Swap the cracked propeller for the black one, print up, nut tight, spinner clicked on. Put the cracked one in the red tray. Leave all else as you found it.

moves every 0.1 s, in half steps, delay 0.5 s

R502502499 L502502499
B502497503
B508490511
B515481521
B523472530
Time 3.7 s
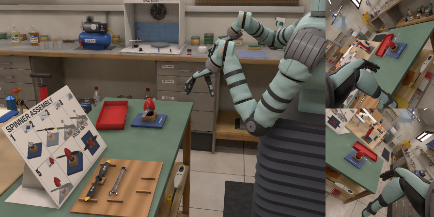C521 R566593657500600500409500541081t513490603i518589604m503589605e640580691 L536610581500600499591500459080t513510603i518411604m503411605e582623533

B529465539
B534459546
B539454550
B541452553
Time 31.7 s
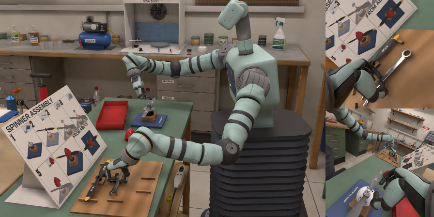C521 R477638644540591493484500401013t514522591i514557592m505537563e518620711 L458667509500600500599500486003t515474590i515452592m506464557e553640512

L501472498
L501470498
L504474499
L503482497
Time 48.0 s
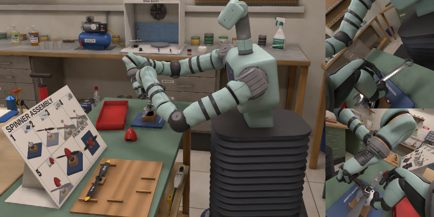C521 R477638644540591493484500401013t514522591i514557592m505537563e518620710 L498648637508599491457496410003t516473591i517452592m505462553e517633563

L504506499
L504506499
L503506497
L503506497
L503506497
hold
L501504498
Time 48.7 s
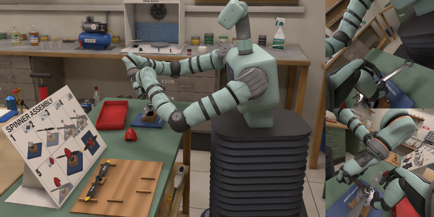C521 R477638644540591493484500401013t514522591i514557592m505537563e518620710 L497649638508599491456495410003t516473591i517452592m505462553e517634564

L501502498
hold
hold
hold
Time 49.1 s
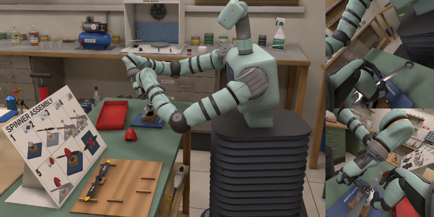C521 R477638644540591493484500401013t514522591i514557592m505537563e518620710 L498650637508599491456495410003t516473591i517452592m505462553e518634563

R508504498t500505500i500495500
R514506497 L501500498
R521510495i501495500 L500500498
R525514494 L500500500500498500500
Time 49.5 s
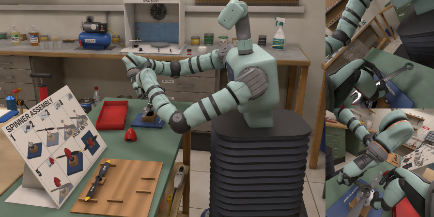C521 R477638644540591493484500401013t514522591i514557592m505537563e518620710 L497650637508599491456495410002t516472591i517452592m505462553e518634564

R521516495t500501500i500499500
R514514497t500499499i500497499m500500499e508520498
R508512498i499500500e505516495
R503512497t500500499i500499499
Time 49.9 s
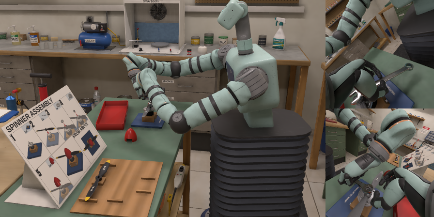C521 R479639644540591493484500401007t514526591i515553592m505537563e519622712 L497650637508599491456495410002t516472591i517452592m505462553e518634564

R503510497t500501500i500501500
R504508499m500500501 L503498497
L503494497
R501504498t500501501 L503492497
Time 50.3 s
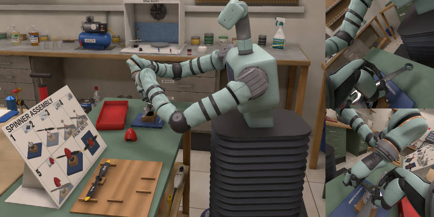C521 R482642644540591493484500401005t514526590i515550591m505537562e521626712 L497650638508599491457495410002t516473591i517452592m505462553e518634564

R501504498 L503492495
R503504497 L503492495
L503492497
L503490497
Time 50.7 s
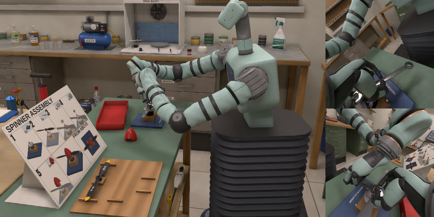C521 R483643644540591493484500401004t514527590i515551591m505536562e521626712 L497650638508599491457495410003t517473591i517452592m505462553e518634564

L503490497
L503494497
L503496497
L503496497
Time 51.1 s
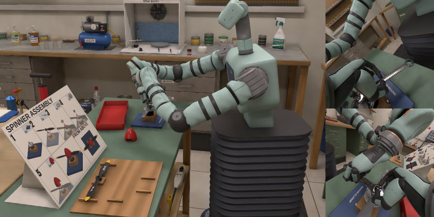C521 R483644644540591494484500401003t515528591i515551591m505536563e521627712 L498648637508599491457495410002t517472591i517452592m505462553e517633563

hold
L503500497
hold
hold
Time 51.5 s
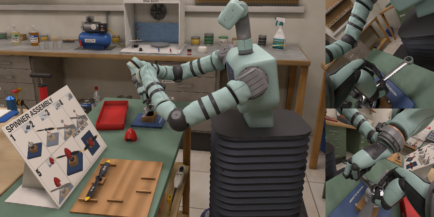C521 R483644644540591493484500401003t515528591i515551591m505536563e521627712 L498646637508599491457495410002t517472591i517452592m505462553e517631563

hold
R501502498 L503502497
R501504498
R503504497 L501504498
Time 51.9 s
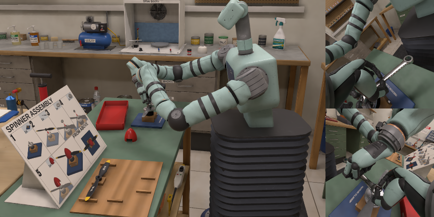C521 R483644644540591493484500401003t515528591i515551591m505536563e521627712 L498646637508599491457495410002t517472591i517452592m505462553e516631563

R503504497
R503504497 L503502497
R503504497 L503502495
hold
L503502497
R502502500 L504502499
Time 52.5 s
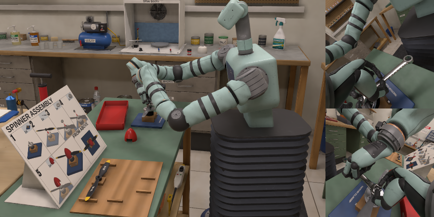C521 R483645644540591493484500401003t515528591i515551591m505536563e521627712 L498647637508599491457495410002t517472591i517452592m505462553e517632563

hold
L501502498
R503504497
L503504497
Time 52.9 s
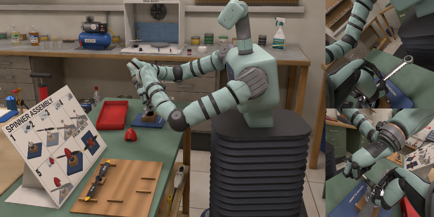C521 R483645643540591493484500401003t515528591i515551591m505536563e521627712 L498647637508599491457495410002t516472591i517452592m505462553e517632563

R503504497
Rt500499500
hold
hold
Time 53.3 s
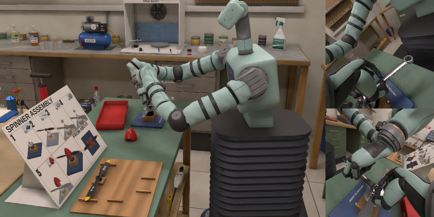C521 R482645644540591493484500401003t515528591i515551591m505536563e521628712 L498647637508599491457495410003t517473591i517452592m505462553e517632563

R501506498t500501500i500499500
R502508500t500503499i500497499m500500498
R504512499t500505498i501495498m500500497
R503514497i501495498
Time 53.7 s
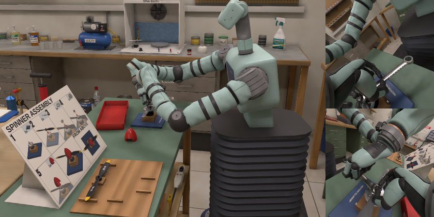C521 R483646644540591493484500401003t515528590i515551591m505536563e521628712 L498648637508599491457495410003t517473591i517452592m505462553e517632563

R501516498t500504499m500500497
R503520497
R504520499m500500497
hold
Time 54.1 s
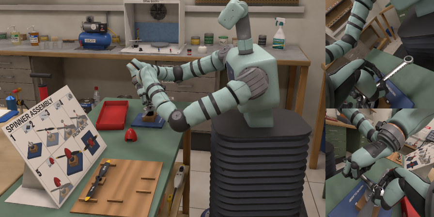C521 R483646644540591493484500401001t515529589i515550591m505536562e522628712 L498648637508599491457495410003t517473591i517452592m505462553e517632563

hold
Rm500500497 Lt501495498i500504498
Lt501500500i500501500
Lt500501500i500499500
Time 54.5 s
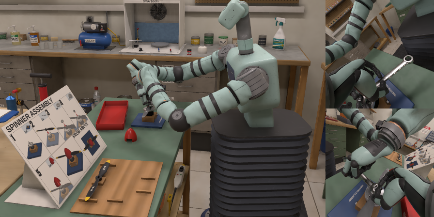C521 R482646644540592493484499401001t516530588i516549590m505537558e522628712 L498647637508599491457495410003t516473591i517452592m505462553e517632563

Lt500502500i500498500
Rm500501499 Lt500503500i500497500
Lt500504500i500496500
Lt499508501i499490500m500501504
Lt498507500i498490500m500500505
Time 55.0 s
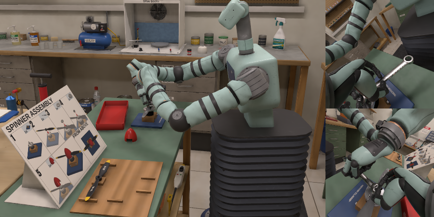C521 R482646644540592493484499401001t516530588i516549590m505537554e522628712 L498647637508599491457495410004t517474591i517452592m505462553e517632563

Lt498504499m500500505
Lt498501499i498497500m500500505
Lm500500504
Lm500500504
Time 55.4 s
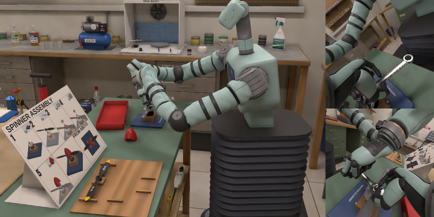C521 R482646644540592493484499401001t516530588i516549590m505538553e522628712 L498648637508599491457495410011t516478592i517447592m505463553e517632563

Lm500500502
hold
L503502495
L511502493
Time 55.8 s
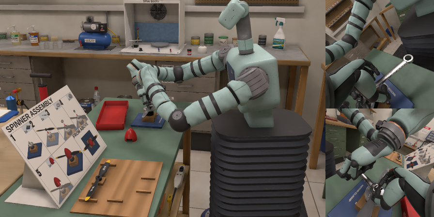C521 R482646644540592493484499401001t516530588i516549590m505538553e522628712 L498648637508599491457495410018t514482591i514440592m505463560e517632563

L522502487
L532500480e506514490
L542500476502500501500e511518485
L546502475505500503500
L547502473507502504500
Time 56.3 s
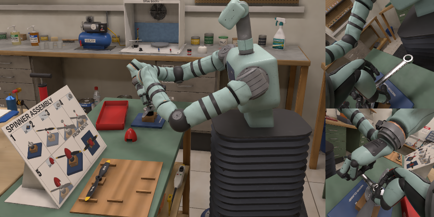C521 R482646644540592493484499401001t516530588i516549590m505538553e522628712 L499648637508599491457495410018t514482591i514440592m505463562e517633562

L545504473510502506500
L536504477510502506500
L525502486507502504500
L514502491
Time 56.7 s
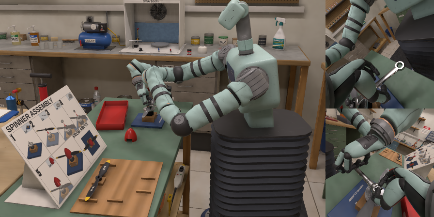C521 R482646644540592493484499401001t516530588i516549590m505538553e522628712 L506647633506600493457496410018t514482591i514440592m505463562e520637556

hold
hold
L500502498500500500500
hold
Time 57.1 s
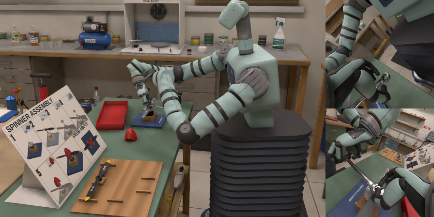C521 R482646644540592493484499401001t516530588i516549590m505538553e522628712 L515647628501600499456500410018t514482591i514440592m505463562e525642549

L500504498
L500506498
L500506498
L500508498500502500500
L500510498
L500508498
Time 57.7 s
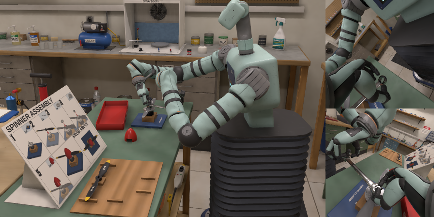C521 R482646644540592493484499401001t516530588i516549590m505538553e522628712 L516648628500600500456500410018t514482591i514440592m505463562e525642549

R503518497502498500500 L502506501500498500500
R503518497502496500500 L506504509500494500500e501510520
R503518497502494500500 L508502515502490500500
R503518497502492500500 L508502519502486500500
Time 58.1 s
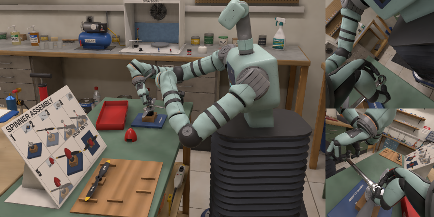C521 R482646644540592493484499401001t516530588i516549590m505538553e522628712 L516649628500600500455500411018t514482591i514440592m505463562e526643549

R503518497502490500500 L509502522500484500500
R504518499501490498500 L510502526500484500500
R504518499501488498500 L510500533500484500500t500498499
R504518499502488500500 L510502535500484500500
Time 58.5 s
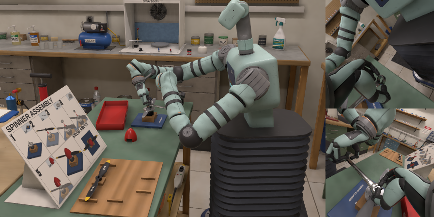C521 R482646644540592494486499401001t517530588i516549590m505538553e521628711 L516650629500600500458500409018t514482591i514440592m505463562e527645551

R504518499502488500500 L508502535500482500500t500497498
R501520498502488500500 L506502534500482500500e501506539
R501520498502490500500 L501500533502482500500t499496498
R502520500502490500500 L499502531502482501500t499496498
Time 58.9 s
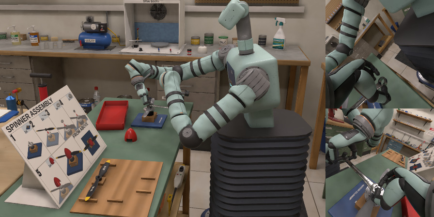C521 R482646643540591497493499400001t517529588i516549590m505538553e520627709 L518650635500600500469500405020t514484592i514440592m505463562e526645555

R502520500502490500500 L499502531500484502500t499496498
R501520498501490498500 L498502527500486500500
R501518498501492498500 L497502523500488500500t499497499
R501518498502494500500 L496502519500488500500t499498500
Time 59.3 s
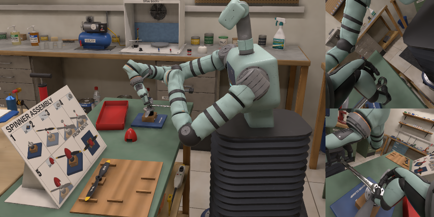C521 R483646643540592500503499400001t516529588i516549590m505538553e519625707 L519650642500600500482500402020t514484591i514440592m505463562e526646561

R501518498502494500500 L497502513502490500500
hold
Lt500500501
hold
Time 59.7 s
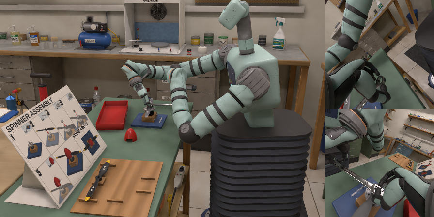C521 R483646644540591503510499401001t516529588i516549590m505538553e517624705 L519650649500600500494500400017t514481589i514440592m505463562e526646566

hold
hold
Lt500501500
L495504497
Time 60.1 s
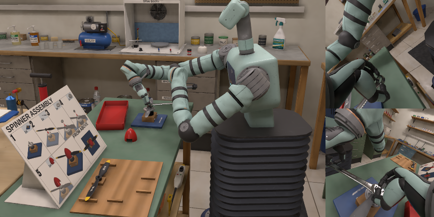C521 R483646644540592505514499401002t516529588i516549590m505538553e517623705 L519650652500600500500500400016t514481590i514440592m505463562e526646567

hold
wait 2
L502502483500508500500t500499500i500501500
L503502470500516500500e500502490
L503500479
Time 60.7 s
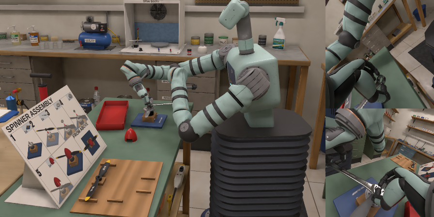C521 R483646644540592505514499401002t516529588i516549590m505538553e517623704 L518650652500600500500500400018t514482590i514440592m505463562e526646567

L501498494
R502518500 L489496498500494500500
L477494499500486500500
L462494496500480500500
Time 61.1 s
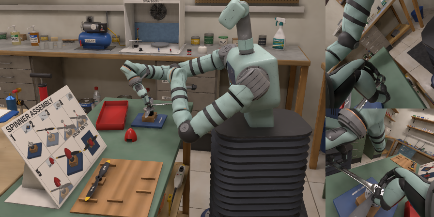C521 R483646643540592505513499401002t517529588i516549590m505538553e517623705 L519650649500600500494500400017t514481590i514440592m505463562e526647565

L451496493500478500500
L451498493500482500500e494492510
L453498492500488500500e495494514
L457500493
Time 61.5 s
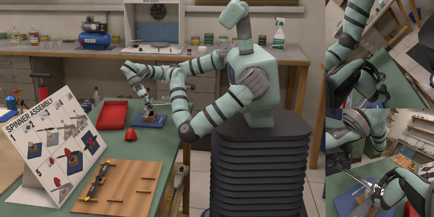C521 R483646643540592505513499401002t517529588i516549590m505538553e517623705 L516648648500600500498500400016t514481590i514440592m505463562e525646564

L464502494
L474502494
L482502494
hold
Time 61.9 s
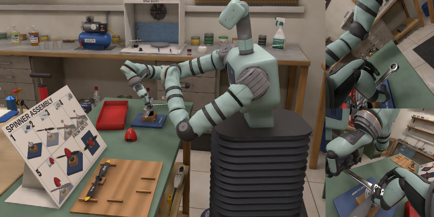C521 R483646643540592505513499401002t517529588i516549590m505538553e517623705 L506647647501600500511500401016t514481590i514440592m505463562e524644564

hold
hold
L501504498t501496500i501505500
L504504499
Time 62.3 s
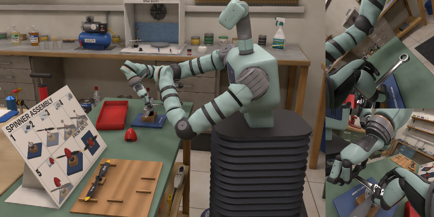C521 R483646643540592505513499401002t517529588i516549590m505538553e517623705 L500647646501600500511500401016t514481590i514440592m505463562e523642564

L504502499i500505500
Lt500497500i500505500
Li500505500
Lt500498500i501505500
Lt500497500i501506500
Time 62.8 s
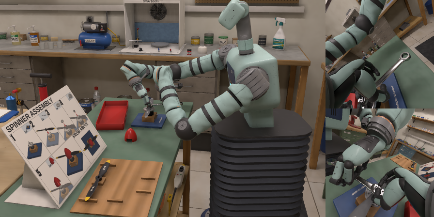C521 R483646643540592505513499401002t517529588i516549590m505538553e517623705 L500647647500600500511500401012t514479591i515444592m505463562e523643564

Lt500497500i501505500
Lt500497500i500501500
Lt500500499i500502498
Lt500498498i500505497m500500499
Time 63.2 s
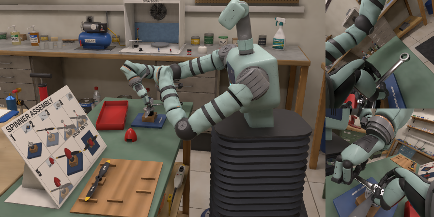C521 R483646643540592505513499401002t517529588i516549590m505538553e517623705 L500647647500600500511500401006t515475591i515449592m505463562e523642565

Li501505497m500500497
Rt499503500i500497499 Lt501496499i501505498
R502516500t500501500i500499500 Lt501495498i501506497m500500497
R502512500t500499500i500501500 Lt500494498i501507497m500500497
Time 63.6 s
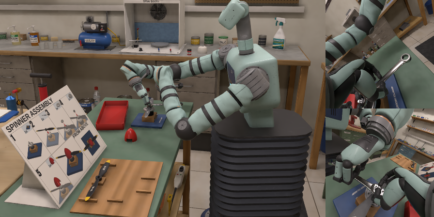C521 R483646643540592505513499401002t517529588i516549590m505538553e517623705 L500647647500600500511500401003t515474591i515452592m505463562e523642565

R502504500t500498500 Lt500493497
R502494500t500497501i500502501 Lt501492497i502508496m500500497
R501482498t500497501i500503501 L503500497
R501474498t499497501i499505501m500500502
R499466496t498497502m500499505 L508498498t500491496i500508495m500500498
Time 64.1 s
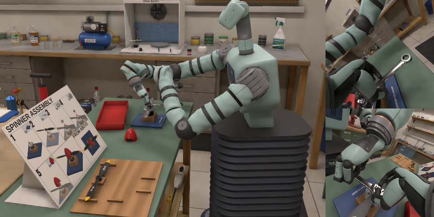C521 R483647643540591505513499401002t517529587i516549589m505538553e517623705 L500647647500600500511500401004t515474591i515453592m505463558e523642565

R495464495t498497502i499504501m500500505 L510498500
R495472497m500500505 L515498503
R498484499t499498501m500500504 L517498502
R500492498m500499503 L517496502
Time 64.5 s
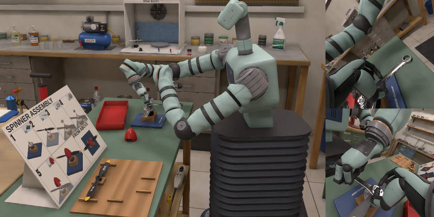C521 R482643644540591505513500401007t517526588i516553590m505538554e516621705 L500647647500600500511500401003t515474591i517453592m505463555e523642564

Rm500500502 L516492500
L518484496
Rm500500501 L517478492
L513480493e494490510
